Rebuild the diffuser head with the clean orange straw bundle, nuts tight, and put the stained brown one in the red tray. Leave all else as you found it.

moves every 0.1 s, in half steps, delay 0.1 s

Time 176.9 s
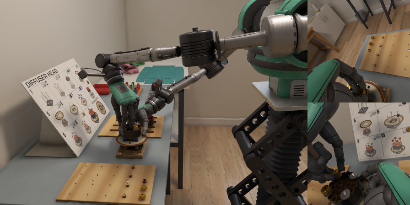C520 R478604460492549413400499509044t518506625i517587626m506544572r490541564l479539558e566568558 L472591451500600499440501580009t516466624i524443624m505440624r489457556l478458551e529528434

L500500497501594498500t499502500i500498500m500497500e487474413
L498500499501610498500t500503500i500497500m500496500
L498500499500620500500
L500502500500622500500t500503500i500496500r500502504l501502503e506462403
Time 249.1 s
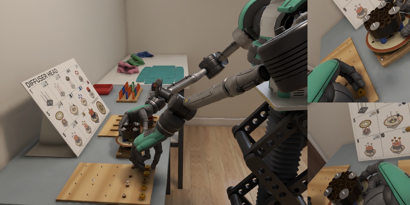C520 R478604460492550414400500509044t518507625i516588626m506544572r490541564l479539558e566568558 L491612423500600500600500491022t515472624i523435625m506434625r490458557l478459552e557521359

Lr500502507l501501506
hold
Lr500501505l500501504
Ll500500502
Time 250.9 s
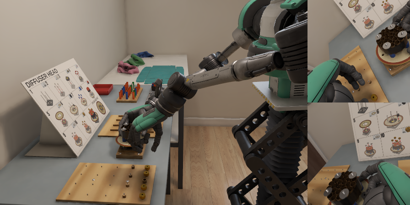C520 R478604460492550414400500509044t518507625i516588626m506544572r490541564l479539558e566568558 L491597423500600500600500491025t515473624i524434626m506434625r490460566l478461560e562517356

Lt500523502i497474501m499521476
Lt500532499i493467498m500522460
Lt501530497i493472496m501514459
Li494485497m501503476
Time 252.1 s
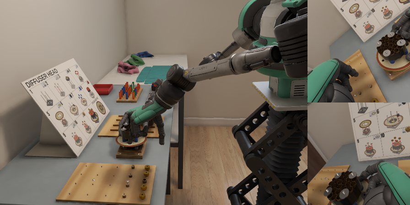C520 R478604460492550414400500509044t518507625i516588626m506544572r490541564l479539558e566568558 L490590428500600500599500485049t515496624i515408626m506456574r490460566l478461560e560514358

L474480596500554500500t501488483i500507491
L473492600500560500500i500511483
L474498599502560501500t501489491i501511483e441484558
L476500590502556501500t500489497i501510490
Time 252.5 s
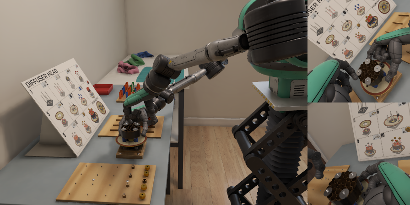C520 R478604460492550414400500509044t518507625i516587626m506544572r490541564l479539558e566568558 L485587449500600499585499447030t517483607i516421611m506456574r490460566l478461560e548511368

L482506568502542501500t501489499i502510497
L487514547502528501500t500497499i501510499
L492512522502514501500i501505500
Li500504500
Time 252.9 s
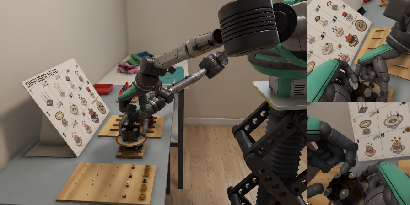C520 R478604460492550414400500509044t518507625i516587626m506544572r490541564l479539558e566568558 L482589459500600500571500430016t517475606i517431608m506456574r490460566l478461560e542510375

Lt500501500
L501500498500500500500t501497501
hold
L498502499t500498500i500503499l501500499
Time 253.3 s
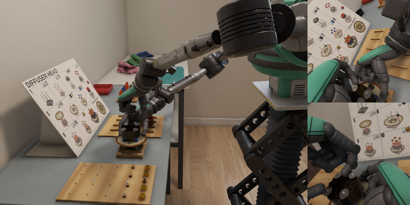C520 R478604460492550414400500509044t518507625i516588626m506544572r490541564l479539558e566567558 L482589459500600500570500429014t517474607i517433608m506456574r490460566l478461560e541510375

L498516499i500501500l501500500
L503530500t500498499i501503499m500500499r500500499l500500499
L503528500t500499500i500499500m501500500r499500500l500500501
L500518500m500500501l500501500
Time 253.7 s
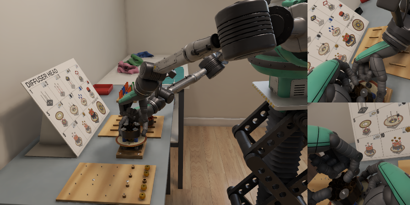C520 R478604460492550414400500509044t518507625i516588626m506544572r490541564l479539558e566568558 L482594459500600500570500429012t517472606i518435607m506457574r490460566l479461559e540513376

L498512499m500500501l500500501
L500514500
L500512500
L500512500
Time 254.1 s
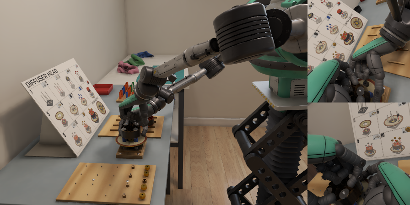C520 R478604460492550414400500509044t518507625i516588626m506544572r490541564l479539558e566567558 L482596459500600500570500429012t517473606i518434608m506457574r490460566l478461560e540514376

Ll500500499
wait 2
L500502500
L500500500t501497500
Lt501495500
L498500499
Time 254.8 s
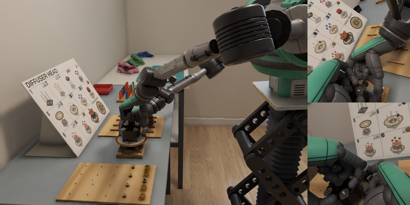C520 R478604460492550414400500509044t518507625i516588626m506544572r490541564l479539558e566568558 L482597459500600500570500429011t517471606i518434607m506457574r490460566l478461559e540514376

Lt500497500
hold
Lt500499500
Lt500499500
L500500500t500499500
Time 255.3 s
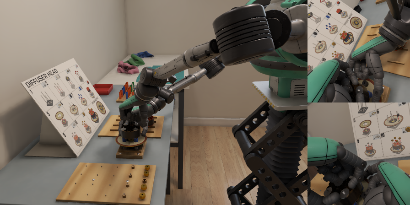C520 R478604460492550414400500509044t518507625i516588626m506544572r490541564l479539558e566567558 L482597459500600500570500429007t518467606i518434607m506457574r490460566l478461559e540514376

Lt500498500
hold
Lt500499500
Lt500501499i500502499m500500499r500500499
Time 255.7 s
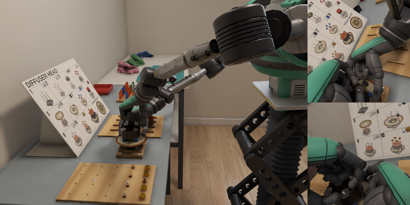C520 R478604460492550414400500509044t518507625i516588626m506544572r490541564l479539558e566567558 L482596459500600500570500429006t518466607i518434608m506457574r490460566l478461559e540514376

Lt500499498i500504499m500500497r501500497l501500497
hold
Lt500498499m500500497r500500497
Li500502499m500500497r500500497l501499498
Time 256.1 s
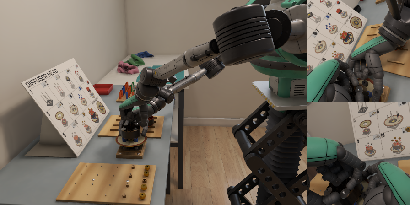C520 R478604460492550414400500509044t518507625i516588626m506544572r490541564l479539558e566567558 L482597459500600500570500429005t518466605i518437607m506457572r490460563l479461557e540514376

Lt500498500m500500497r500500497l501499498
Li500501500m500500497r500500497l500500498
Lm500500497r500499498l500500498
Lm500499498l500499499
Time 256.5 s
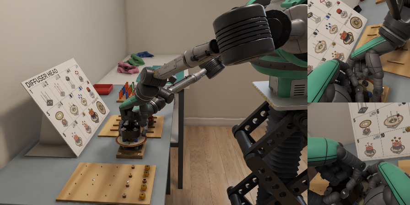C520 R478604460492550414400500509044t518507625i516588626m506544572r490541564l479539558e566567558 L482597459500600500570500429004t518466606i518437607m506457568r490460560l479460555e540514376

L499500502
Lr499499500
hold
Lm500500501
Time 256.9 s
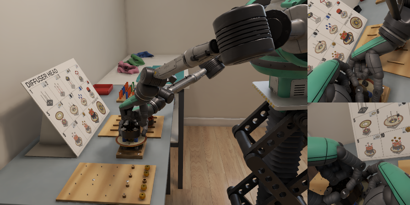C520 R478604460492550414400500509044t518507625i516588626m506544572r490541564l479539558e566567558 L482596459500600500570500429004t518466606i518438607m506456567r490459560l479459554e540514376

Ll500501501
L500498500r500500501
L500494500
L499490502
L499486502
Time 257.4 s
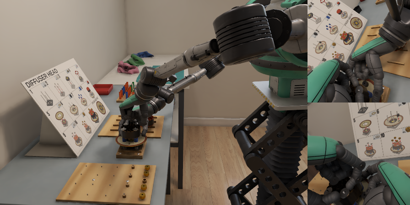C520 R478604460492550414400500509044t518507625i516588626m506544572r490541564l479539558e566567558 L482595459500600500570500429004t518466606i518438607m506456567r490459560l478460555e540514376

L500482500e501484498
L498480499
L498480499i500501500
L498480499t500498501i500504501m500501507r500501506l501501505
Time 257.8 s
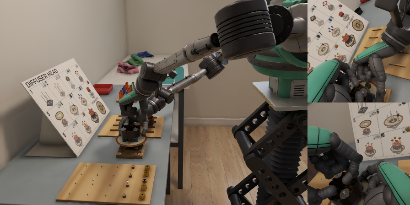C520 R478604460492550414400500509044t518507625i516588626m506544572r490541564l479539558e566568558 L482591459499600500570500429003t518464605i518438607m506456567r490459561l478460555e541511376

L500484500
L500492500t500498501i501504501
Lt500498500i501505500l500500501
Li501505500
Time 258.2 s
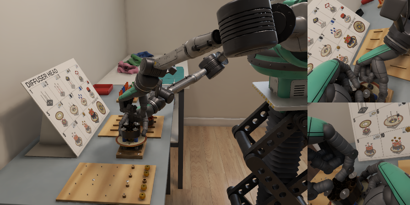C520 R478604460492550414400500509044t518507625i516587626m506544572r490541564l479539558e566568558 L482589459500600500570500429000t518462606i519443608m506457574r490460566l479461560e541510375

Li500505500
Lt500498500i500505500
R500500500500500500500 Lt500497500
Lt499496500
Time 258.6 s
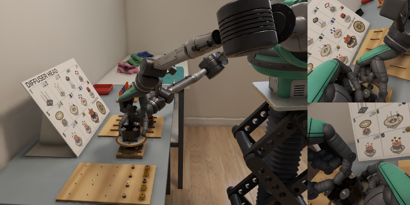C520 R478604460492550414400500509044t518507625i516588626m506544572r490541564l479539558e566568558 L482589459500600500570500429000t518461607i519448609m506457574r490460566l479461560e541510375

Lt500500499
Lt500498498i501504497m500500498r500500498l500500499
Lt501498498m500500497r500500497l501500497
Li501503498m500500497
L500500500500496500500t500498499m500500498r500500498
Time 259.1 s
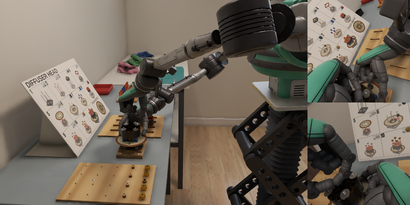C520 R478604460492549413400500509044t517507625i516587626m506544572r490541564l479539558e566568558 L482589459500600500570500429000t518460606i519449608m506457572r490460564l479461558e541510375

L500498500500482500500t500502500i499497500m500501500r500499500l500500501
L501498498500468500500t500508500i499489500m500500502r500500502
L500498497500464500500t500512501i498486500l500500502
L498500499500470500500m500500502r500500502l500500502
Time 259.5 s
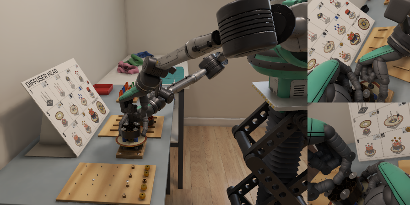C520 R478604460492549413400500509044t517507625i516587626m506544572r490541564l479539558e566568558 L482589459500600500578500438000t518462606i519446608m506457572r490460564l479461558e541511375

L500500500500482500500i499494500m500499502
Lt500502500
L500500500
hold
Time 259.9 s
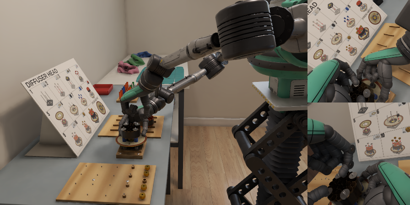C520 R478604460492549413400500509044t517507625i516587626m506544572r490541564l479539558e566568558 L482589459500600500586500450012t518472607i518434608m506456574r490460566l479461560e541512376

L500504500
L499518502
L497530503
L499528502
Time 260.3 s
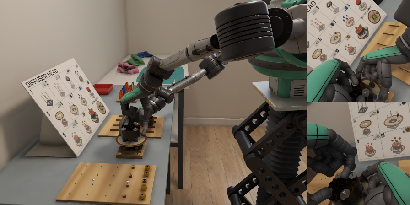C520 R478604460492549413400500509044t517507625i516587626m506544572r490541564l479539558e566568558 L482593459500600500586500449012t518472607i518434608m506456574r490460566l479461560e540513376

L500518500
L500512500
L500512500e497498503
L500512500
